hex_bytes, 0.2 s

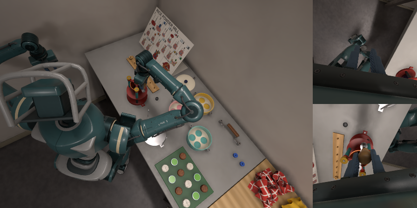R -2 763 477, 0 100 0, -47 0 -89, 27. L -505 789 556, 0 100 0, 84 0 54, 25. Base. Camera 1020, 8 90 43, 100 -9 0

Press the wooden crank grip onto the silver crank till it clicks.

81B7FE811836794802FFF800800800800800800C5B800800800
